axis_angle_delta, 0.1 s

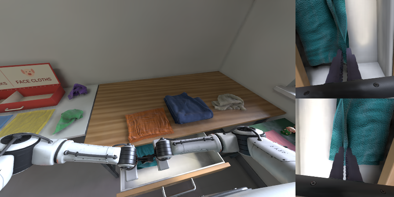R 341 -114 704, 19 0 -98, 98 1 19, 6. L 320 28 724, 13 0 -99, -99 0 -13, 9. Base. Head -12 42. Camera 152 -17 1369, 73 -15 -67, -21 -98 0

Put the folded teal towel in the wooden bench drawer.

right position: -0.3 0.1 0.2; gripper: 3.0
left gripper: 0.4
base: 0.0 0.0 0.0
head: 0.1 -0.1
